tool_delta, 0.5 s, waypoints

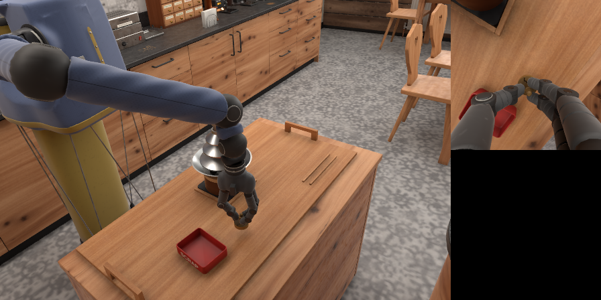R -18 772 792, 1 100 -1, 97 -1 -24, 3, tips 0 -13 176, 15 12 178, -15 13 178. Base. Camera 863, -4 55 83, 100 8 0

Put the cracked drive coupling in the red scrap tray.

R401410479501500559497t500504499i500497499m500498499 B500500500
